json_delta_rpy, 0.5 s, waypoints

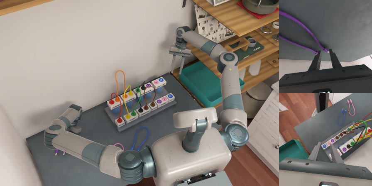R 692 -247 314, -35 18 -92, 46 89 0, 40. L 507 545 29, -48 45 -75, -69 -73 0, 34. Base. Camera -345 375 1559, 59 -21 -78, -30 -95 3

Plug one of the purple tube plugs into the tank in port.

{"right": {"position": {"x": 0.1, "y": -0.3, "z": -0.3}}, "left": {"position": {"x": -1.6, "y": 2.1, "z": -12.5}, "rotation": {"roll": 0.0, "pitch": -0.1, "yaw": 0.0}}, "base": {"forward": 0.2, "left": 0.0, "turn_left": 0.0}}
